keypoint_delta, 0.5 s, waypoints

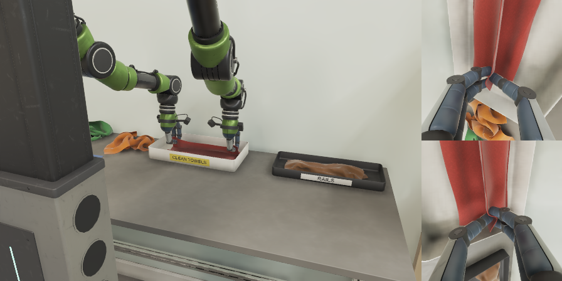R 83 513 1223, 13 89 43, 26 -45 85, 0, tips 0 -6 146, 12 4 147, -12 6 147. L -143 512 1293, 14 89 43, -27 46 -85, 0, tips 0 4 143, 12 -7 145, -12 -5 145. Base. Camera 566, 0 37 93, 100 0 0

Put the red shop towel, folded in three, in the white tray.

R497504491499501497500501497t500517491i500486493m500486494 L497504492498502497498502497t500491496i500508497m500508496 B500500500
